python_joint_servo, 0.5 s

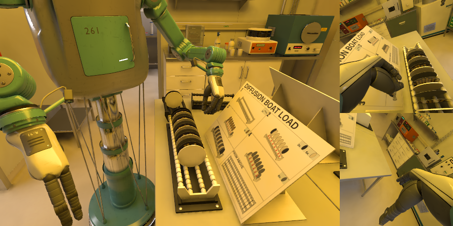R joints 85 56 -113 106 36 -48 78, 487 -274 213, 0 0 -100, 100 0 0, 96, tips 15 -12 123, 21 106 124, 4 106 125. L joints 2 39 -9 109 53 -68 11, 387 258 166, -20 -28 -94, -96 25 13, 7, tips 15 -36 124, 21 -57 125, 4 -57 125. Torso joints 519. Base. Camera 787 -267 517, -66 56 -50, 64 77 1
right.servo_j([1.476, 0.970, -1.979, 1.857, 0.632, -0.840, 1.370])
right.gripper.move(0.096)
right.move_thumb(0.015, -0.012, 0.123)
right.move_index(0.021, 0.106, 0.124)
right.move_middle(0.004, 0.106, 0.125)
left.servo_j([0.033, 0.685, -0.165, 1.898, 0.925, -1.182, 0.185])
left.gripper.move(0.007)
left.move_thumb(0.015, -0.036, 0.124)
left.move_index(0.021, -0.057, 0.125)
left.move_middle(0.004, -0.057, 0.125)
torso.move(0.519)
base.move(0.000, 0.000, 0.000)

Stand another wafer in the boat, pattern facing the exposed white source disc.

right.servo_j([1.478, 0.971, -1.979, 1.858, 0.633, -0.842, 1.369])
left.servo_j([-0.449, 0.760, 0.238, 2.122, 0.788, -1.114, 0.412])
left.gripper.move(0.006)
left.move_thumb(0.015, -0.035, 0.124)
